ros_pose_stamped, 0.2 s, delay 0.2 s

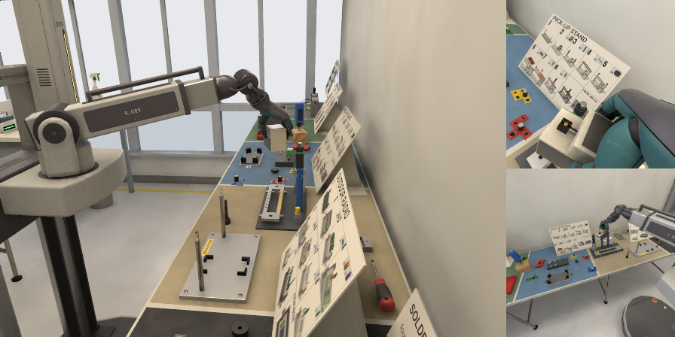R 625 329 254, -9 22 -97, 94 35 0, 52, tips 15 15 122, 21 81 123, 4 82 123, -13 81 119, -28 93 103. Base. Camera 739 -948 587, -14 93 -34, 99 14 -3
pose: {position: {x: 0.6255, y: 0.3293, z: 0.2544}, orientation: {x: -0.564, y: -0.817, z: -0.066, w: 0.098}}
gripper: {position: 0.0517}
thumb: {thumb_x: 0.0146, thumb_y: 0.0146, thumb_z: 0.1223}
index: {index_x: 0.0205, index_y: 0.0812, index_z: 0.1230}
middle: {middle_x: 0.0040, middle_y: 0.0815, middle_z: 0.1229}
ring: {ring_x: -0.0127, ring_y: 0.0815, ring_z: 0.1194}
little: {little_x: -0.0282, little_y: 0.0931, little_z: 0.1027}
base: {forward: 0.0000, left: 0.0000, turn_left: 0.000}

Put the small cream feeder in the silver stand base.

pose: {position: {x: 0.6255, y: 0.3289, z: 0.2570}, orientation: {x: -0.564, y: -0.817, z: -0.066, w: 0.098}}
gripper: {position: 0.0371}
thumb: {thumb_x: 0.0179, thumb_y: 0.0598, thumb_z: 0.1034}
index: {index_x: 0.0199, index_y: 0.0558, index_z: 0.1192}
middle: {middle_x: 0.0041, middle_y: 0.0666, middle_z: 0.1189}
ring: {ring_x: -0.0120, ring_y: 0.0735, ring_z: 0.1192}
little: {little_x: -0.0280, little_y: 0.0935, little_z: 0.1026}
base: {forward: -0.0085, left: -0.1304, turn_left: 0.000}
